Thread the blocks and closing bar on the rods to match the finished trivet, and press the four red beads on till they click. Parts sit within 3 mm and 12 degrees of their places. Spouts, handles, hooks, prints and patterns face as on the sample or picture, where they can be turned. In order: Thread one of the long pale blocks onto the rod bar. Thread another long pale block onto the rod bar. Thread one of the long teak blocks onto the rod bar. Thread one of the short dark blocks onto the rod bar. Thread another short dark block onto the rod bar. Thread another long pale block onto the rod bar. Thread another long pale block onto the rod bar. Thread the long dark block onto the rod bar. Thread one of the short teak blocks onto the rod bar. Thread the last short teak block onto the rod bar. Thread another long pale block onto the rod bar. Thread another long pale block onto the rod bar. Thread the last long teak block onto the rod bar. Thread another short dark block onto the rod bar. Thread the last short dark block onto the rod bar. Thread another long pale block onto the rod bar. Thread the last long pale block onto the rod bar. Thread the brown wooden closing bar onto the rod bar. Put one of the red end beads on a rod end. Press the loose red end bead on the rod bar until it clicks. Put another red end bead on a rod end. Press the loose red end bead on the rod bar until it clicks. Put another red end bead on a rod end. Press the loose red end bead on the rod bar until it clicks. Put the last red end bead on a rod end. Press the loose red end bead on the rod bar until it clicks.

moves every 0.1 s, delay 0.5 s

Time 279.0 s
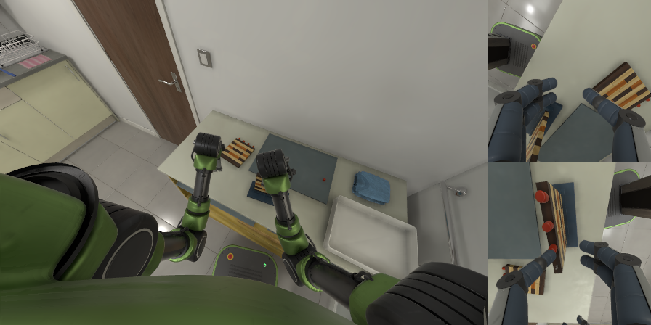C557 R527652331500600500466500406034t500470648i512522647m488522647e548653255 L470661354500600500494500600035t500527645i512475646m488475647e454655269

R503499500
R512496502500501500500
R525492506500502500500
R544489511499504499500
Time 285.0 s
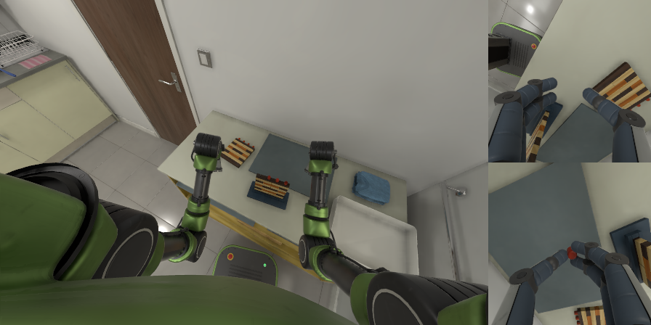C557 R577669354502600501436501423002t500490645i512511647m488508647e560652262 L470661354500600500494500600035t500527645i512475646m488475647e453656269

R430478483500488501500
R431486480499489501500
R433495479500490501500
R445502480500491501500
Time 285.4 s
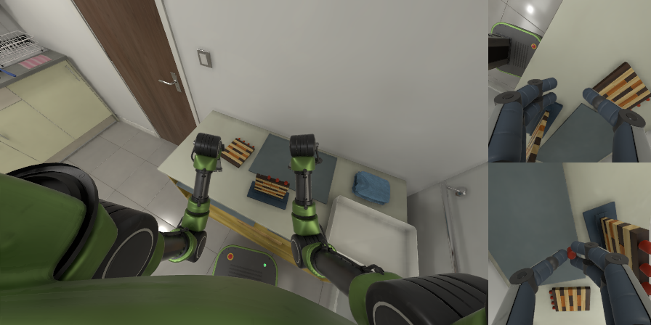C557 R553657350501600500448501415003t500489646i512510647m488507647e554651265 L470661354500600500494500600035t500527645i512475646m488475647e454656269

R460506484500493501500
R478506489
hold
hold
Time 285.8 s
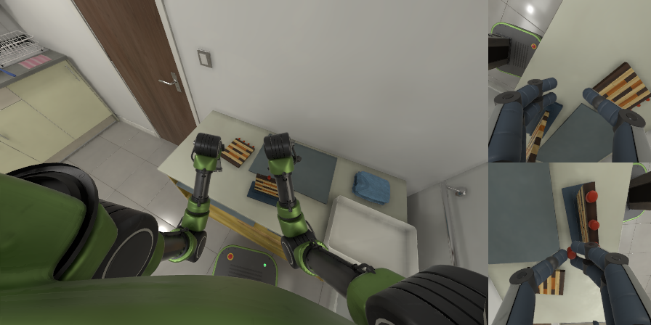C557 R528651343501600500460501408003t500489646i512510647m488507647e546650265 L470661354500600500494500600035t500527645i512475646m488475647e454656269

hold
hold
hold
hold
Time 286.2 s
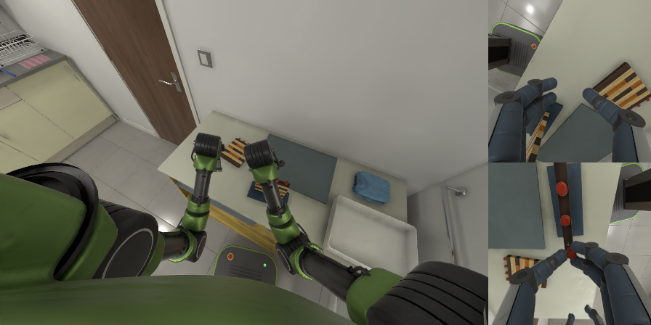C557 R518653339500600500466500406003t500489646i512510647m488507647e544651262 L470661354500600500494500600035t500527645i512475646m488475647e454656269

R501499499
hold
R501499498
R501499498
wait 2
R502500500
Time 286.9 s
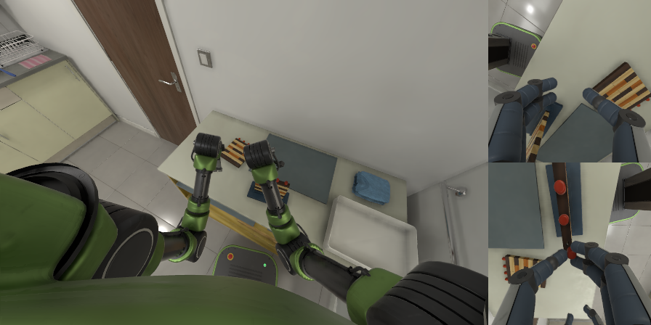C557 R518653339500600500466500406003t500489646i512510647m488507647e544651262 L470661354500600500494500600035t500527645i512475646m488475647e454656269

R504501501499500500500
R506503502498500501500
R506503502
R504502501t500505498i500495498m500497499
R502501500499500500500
hold
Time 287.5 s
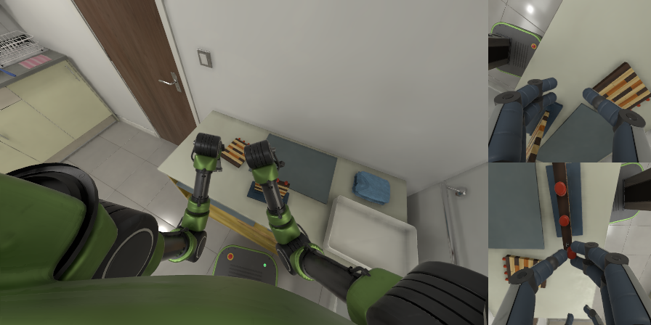C557 R518653339500600500466500406003t500489646i512510647m488507647e544651262 L470661354500600500494500600035t500527645i512475646m488475647e454656269

Rt500503498i500496498m500498499
hold
hold
R501500498t500504499
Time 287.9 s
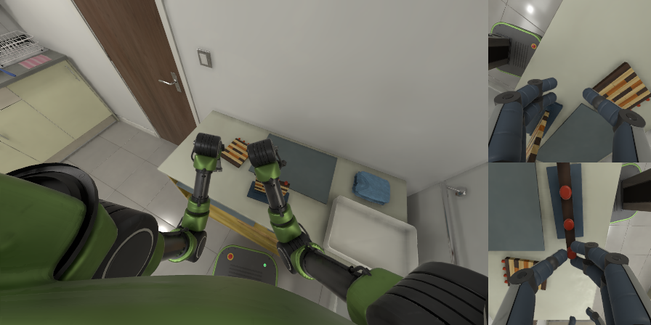C557 R520654340499600498466498406002t500489646i512510647m488508647e544651263 L470661354500600500494500600035t500527645i512475646m488475647e454656269

R501502498
R500503498501500500500
R500504499
R500504499
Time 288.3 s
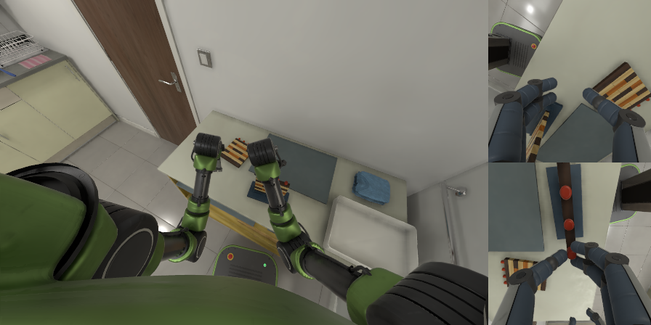C557 R520654340499600498466497406003t500489645i512510646m488508647e544651263 L470661354500600500494500600035t500527645i512475646m488475647e454656269

R500504499
hold
hold
R501500499
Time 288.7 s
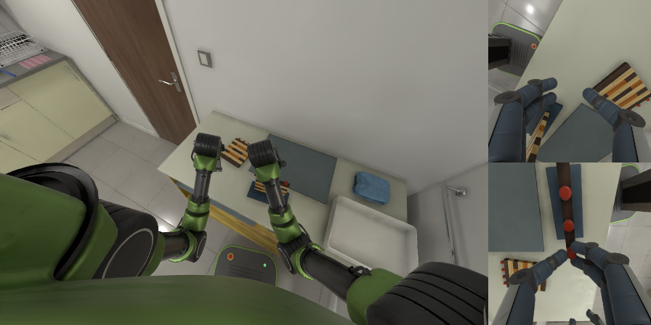C557 R520655340499600498466498406003t500489645i512510646m488508647e545651262 L470661354500600500494500600035t500527645i512475646m488475647e454656269

hold
hold
Rt500502499i500498499m500499499
Rt500499500i500499500m500499500
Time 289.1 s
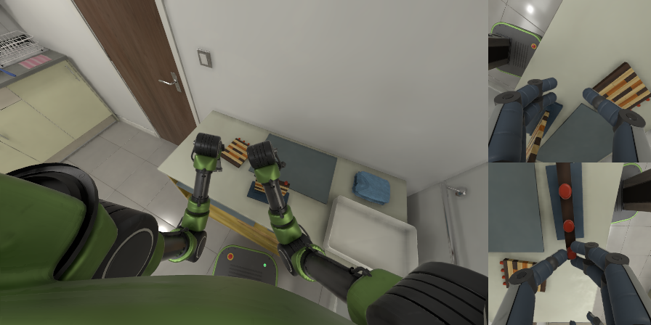C557 R520657340499600498466498406003t500489645i512510646m488508647e545651262 L470661354500600500494500600035t500527645i512475646m488475647e454656269

Rt500498500i500501500m500501500
Rt500497500i500503500m500503500
Rt500497500i500504500m500505500
Rt500493500i500509500m500511500
Rt500491500i500511500m500514500
Ri500507500m500509500
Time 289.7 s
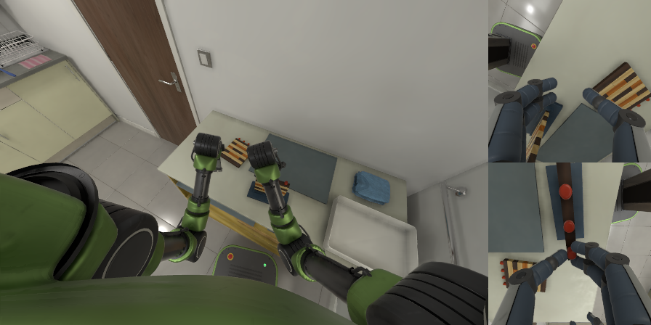C557 R520657340499600498466498406004t500488646i512511647m488508647e545651262 L470661354500600500494500600035t500527645i512475646m488475647e454656269

hold
hold
R500497498
R500492497
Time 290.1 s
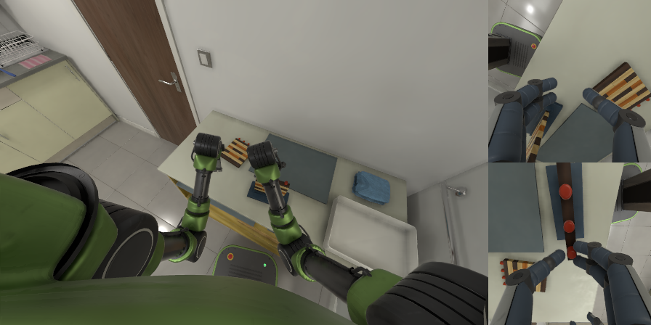C557 R520657340499600498466498406017t500483646i512517646m488516647e545651262 L470661354500600500494500600035t500527645i512475646m488475647e454656269

R498488493
R496486487501500499500
R495490483
R496496483501500499500
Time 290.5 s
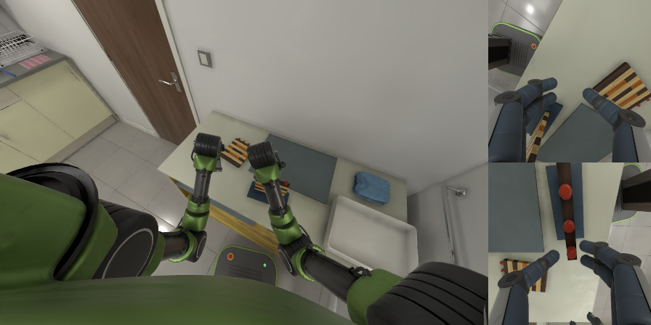C557 R520657340499600498466498406028t500477646i512522647m488522647e545651262 L470661354500600500494500600035t500527645i512475646m488475647e454656269

R497502487
R499508492
R500511496
R500512498
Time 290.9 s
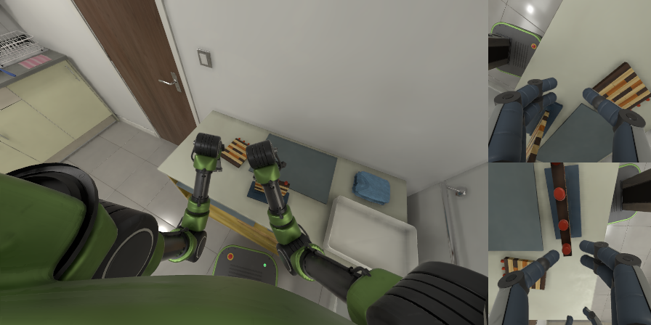C557 R519653337500600499466499406028t500477646i512522647m488522647e544651261 L470661354500600500494500600035t500527645i512475646m488475647e454656269

R500515499
R500517499t500497501
R500518498t500495503
R500517498t500493504
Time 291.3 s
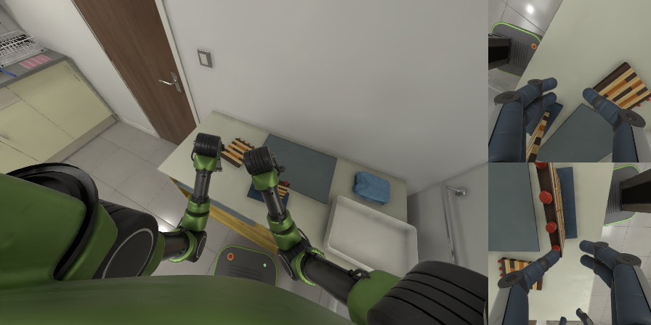C557 R518654334500600500466500406027t500478645i512522647m488522647e545652259 L470661355500600500494500600035t500527645i512475646m488475647e454656269

R500513498t500490505
R500506498t500489506
R500500498t500488506
R500495498t500488505
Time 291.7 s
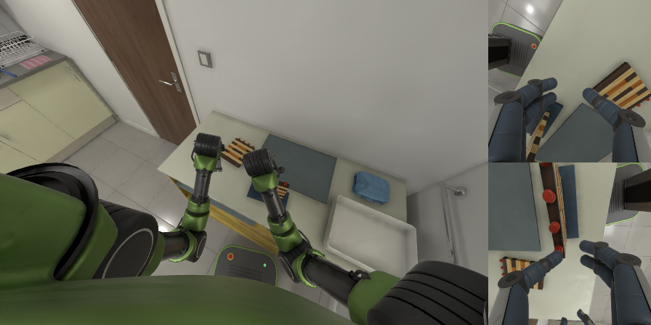C557 R518655335500600503466503406022t500483642i512522647m488522647e545653258 L470661355500600500494500600035t500527645i512475646m488475647e454656270

R501493498
hold
Rt500501500
R500498498t500506498
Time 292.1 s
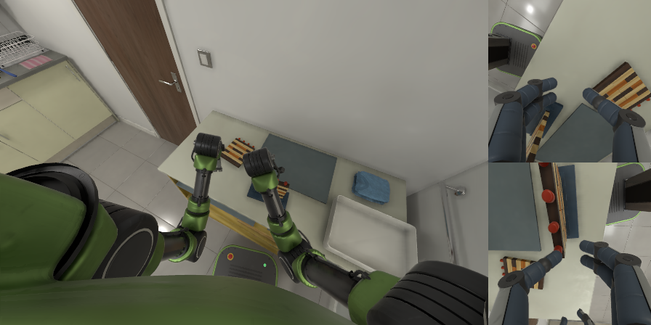C557 R518654334501600502466502406028t500477645i512522647m488522647e545652259 L470661355500600500494500600035t500527645i512475646m488475647e454656270

hold
Rt500505498
hold
hold
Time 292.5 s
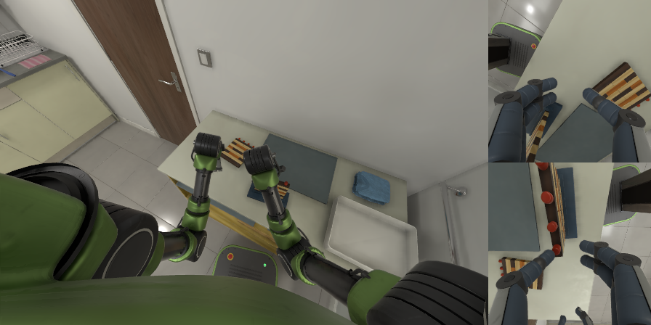C557 R518652333500600500466500406035t500470648i512522647m488522647e544652259 L470661354500600500494500600035t500527645i512475646m488475647e454656269

R509494497501501500500t500495500i500505500m500505500
R520490494502503500500t500486500i500514500m500514500
R537488490502507500500t500485500i500515500m500515500
R551491486502510499500
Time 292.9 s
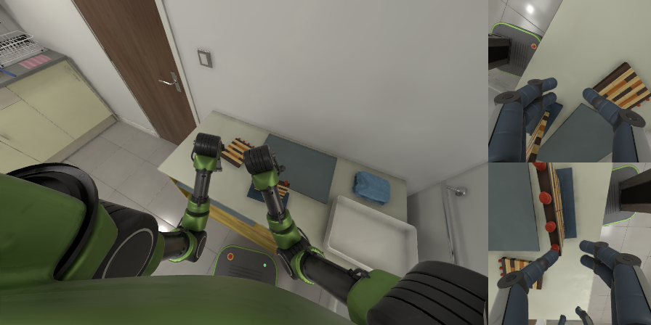C557 R518652334500600499466500406028t500477646i512522647m488522647e544652260 L470661354500600500494500600035t500527645i512475646m488475647e454656269

R561497481502513499500
R563504476501515499500
R561513472500518499500
R557521469499519499500
R552529467498518499500
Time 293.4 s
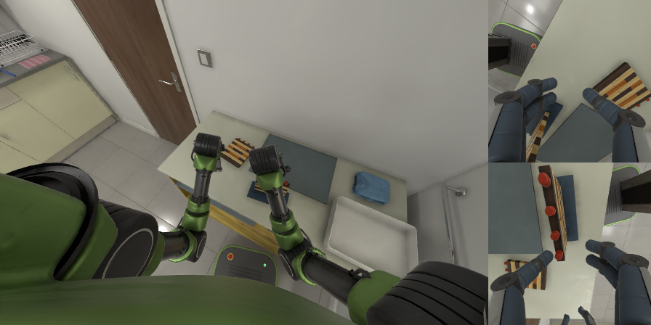C557 R526649332500600501461501408054t500464646i512535647m488535647e548653257 L470661354500600500494500600035t500527645i512475646m488475647e454656269

R547534464498517499500
R542536462498516500500
R537535461499515501500
R529527466500511501500
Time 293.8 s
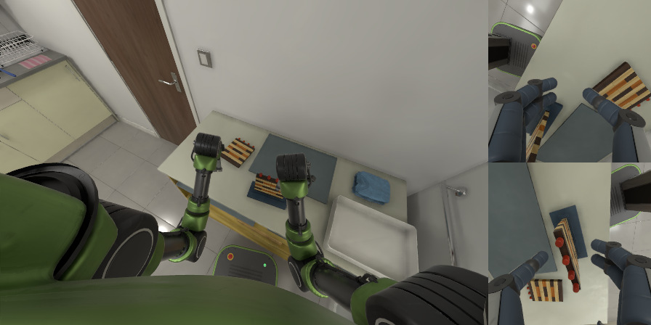C557 R548651324501600502444503417060t500461646i512538647m488538647e555656246 L470661354500600500494500600035t500527645i512475646m488475647e453656269

R521518473501507501500
R511509484501504500500
hold
hold
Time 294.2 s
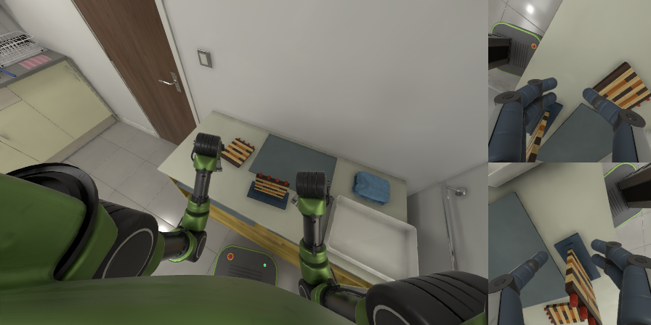C557 R565663312501600500428500431060t500461646i512538647m488538647e559656226 L470661354500600500494500600035t500527645i512475646m488475647e454656269

hold
hold
hold
hold
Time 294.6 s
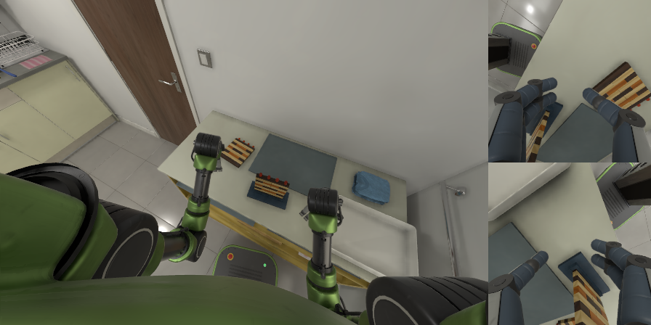C557 R572670304499600500422500437060t500461646i512538647m488538647e559655217 L470661355500600500494500600035t500527645i512475646m488475647e453656269

hold
hold
hold
hold
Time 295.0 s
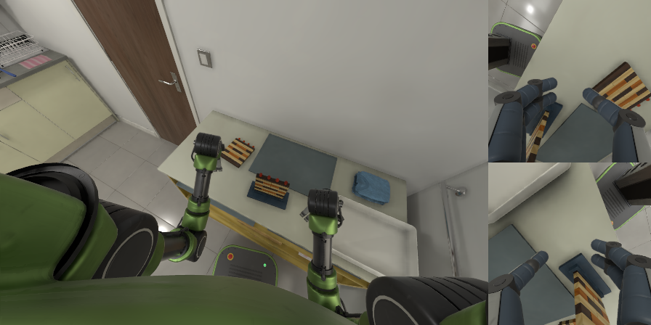C557 R572670303500600500422500438060t500461646i512538647m488538647e559655216 L470661355500600500494500600035t500527645i512475646m488475647e454656269

hold
hold
hold
hold
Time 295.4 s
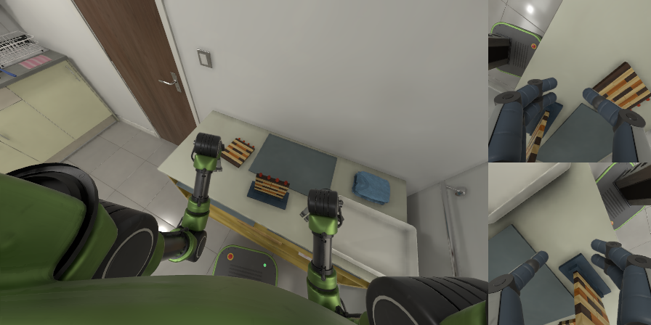C557 R572670303500600500422500438060t500461646i512538647m488538647e559655216 L470661355500600500494500600035t500527645i512475646m488475647e454656269

hold
hold
hold
hold
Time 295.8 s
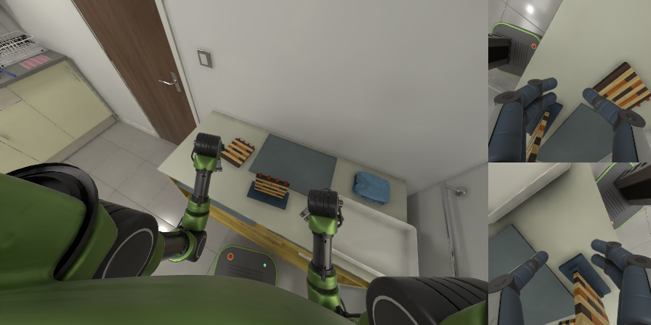C557 R572670303500600500422500438060t500461646i512538647m488538647e559655216 L470661355500600500494500600035t500527645i512475646m488475647e454656269

done
